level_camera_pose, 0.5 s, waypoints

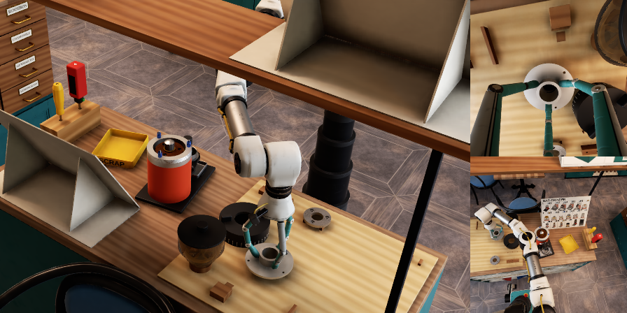R 152 1102 1132, 0 100 0, -31 0 95, 50, tips 0 -31 199, 27 16 199, -28 16 199. Base. Camera 1991, 4 58 81, 100 -6 0
R538776533500600500469500595050t500500500i500500500m500500500 B500500500

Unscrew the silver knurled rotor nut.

R538775533500600500469500595064t500493501i506503500m494503500
